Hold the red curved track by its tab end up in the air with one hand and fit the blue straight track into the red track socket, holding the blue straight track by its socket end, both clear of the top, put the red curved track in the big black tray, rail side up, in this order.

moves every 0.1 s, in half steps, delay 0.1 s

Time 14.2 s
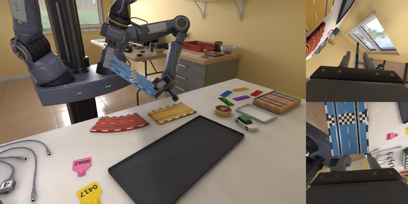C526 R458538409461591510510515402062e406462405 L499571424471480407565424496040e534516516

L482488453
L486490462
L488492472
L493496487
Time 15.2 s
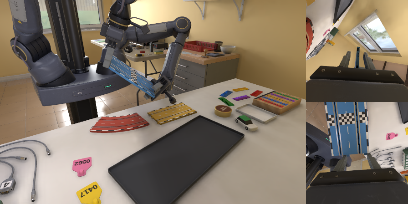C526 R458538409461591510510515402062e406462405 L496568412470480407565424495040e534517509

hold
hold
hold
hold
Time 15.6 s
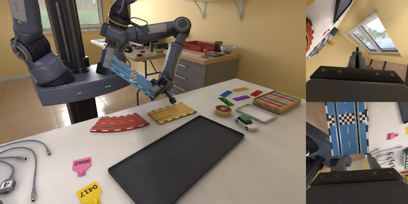C526 R458538409461591510510515402062e406462405 L496568412471480407565424496008e535518509

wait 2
R496498501500500500510
R496498501500500500503
R494494499
R487486498
R476488495497502496500
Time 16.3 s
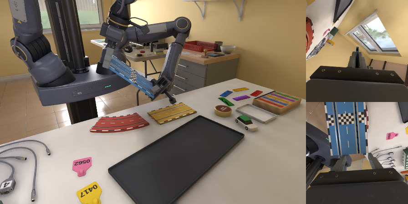C526 R458537409460591510510515402065e406461405 L496568412470480407565424495008e535518509

R462502494496506493500
R454532493496510489500 L502498500502500500500
R454568497494512483500 L512500500506500499500
R459590500492514481500 L529502502514500497500
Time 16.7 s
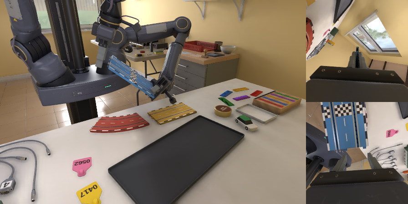C526 R451539407465593509507512401065e398458405 L496568412470481406565424495008e534517509

R461596500492516481500 L546504505520500496500
R461598500492516479500 L558504504523500493500
R461596500494516479500 L560506504525500493500
R461596500494516479500 L560506504527500494500
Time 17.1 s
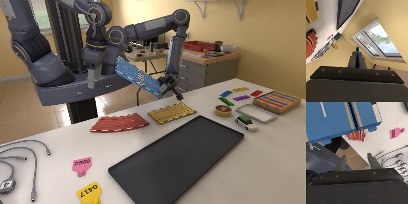C526 R443559407479598506497506400065e392456404 L505569412470494405562423485008e532507510

R461596500492514479500 L560506506527502494500
R464592501492514481500 L560506506525502495500
R467588501494512483500 L563506508527500494500
R478580500495510487500 L560506506527500494500
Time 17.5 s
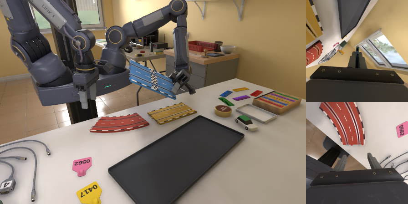C526 R435582407495600502485501401065e395459402 L520571414469516406558426468008e528493507

R484572501496506491500 L558504506525500493500
R490560502 L550504506521500494500
R494542501 L536502505516500497500
R498524498 L521500504510500498500
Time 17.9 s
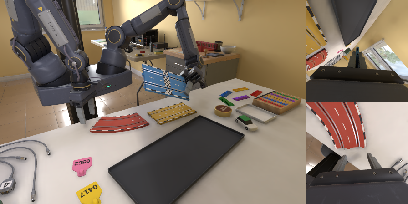C526 R432596408500600500482500402065e407464402 L532572415469533411555430455008e525488503

hold
R498500500
hold
hold
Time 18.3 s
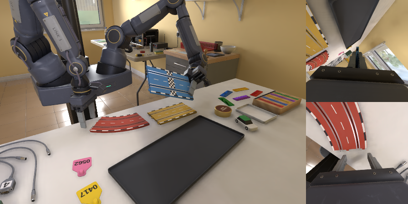C526 R432598407500600500482500402065e409465402 L534573415470536412555431453008e524487503

R498512500500502500500
R498524500
R498526500
R500518500
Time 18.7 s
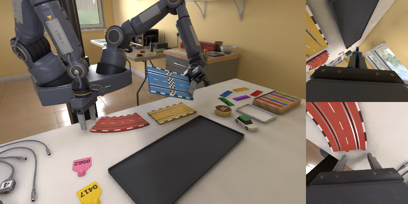C526 R432602407500600500481500402065e412467402 L534573415470536412555431453008e524487503

R506510499
R508504498500500498500
R505502505
R502500508
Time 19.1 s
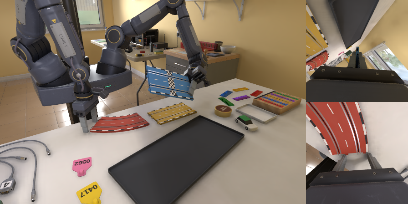C526 R434604407500600500481500402065e415469403 L534573415470536412555431453008e524487503

R504498507
R507500503
R508500498
R505500497
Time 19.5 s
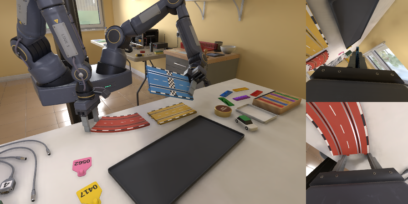C526 R435604408500600500481500402065e416469403 L534573415470536412555431453008e524487503

R504502497
hold
R498502500500500500488
hold
hold
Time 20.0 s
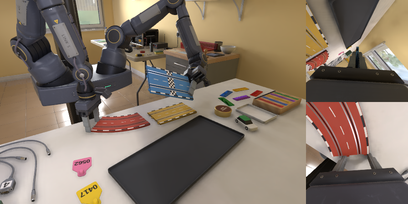C526 R436604408500600500481500402065e416470403 L534573415470536412555431453008e524487503

hold
hold
hold
hold
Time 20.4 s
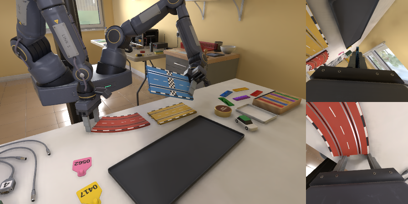C526 R436604408500600500481500402062e416470403 L534573415470536412555431453008e524487503

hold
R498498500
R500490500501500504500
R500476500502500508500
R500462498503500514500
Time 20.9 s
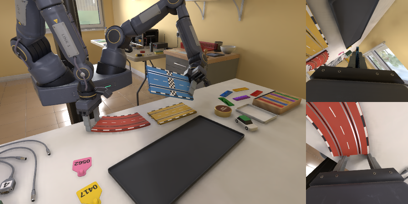C526 R436603408498600500481500402062e415469402 L534573415470536412555431453008e524487503

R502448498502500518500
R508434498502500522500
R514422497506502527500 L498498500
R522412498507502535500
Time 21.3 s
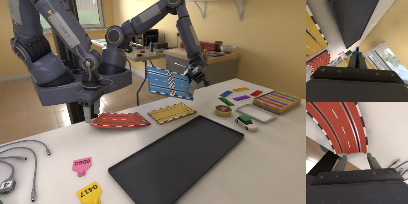C526 R437591407484599502481499402063e408466400 L534572415470536412555431453008e524487503

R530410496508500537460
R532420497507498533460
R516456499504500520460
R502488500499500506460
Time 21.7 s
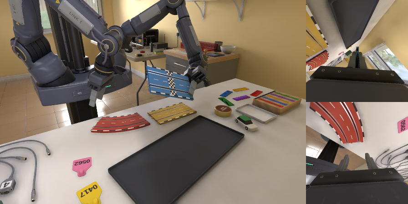C526 R444573406461592508481500402036e409466401 L534573415470536412555431453008e524487503

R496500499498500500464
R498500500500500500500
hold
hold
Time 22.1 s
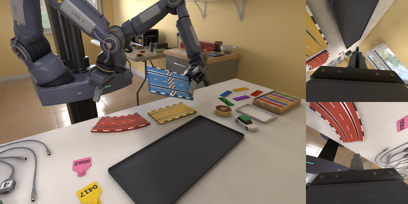C526 R444573406461592507481500402000e409466401 L534573415470536412555431453008e524487503

hold
R492506502499500494540
R486514501498500488540
R480524500496500480540
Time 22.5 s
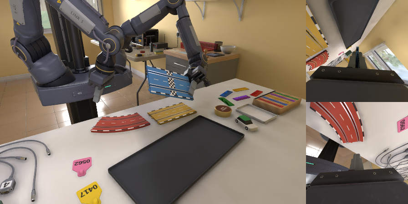C526 R443575407464593507481500402000e408465401 L534573415470536412555431453008e524487503

R473534499495500475540
R469538500496498470540
R470540502496498468540
R472544502496500468540
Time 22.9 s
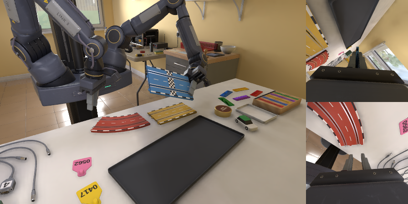C526 R438582407481598503482500402032e402463401 L534573415470536412555431453008e524487503

R472550502496500470500
R478554502496498478500
R486556503497498486500
R495544503
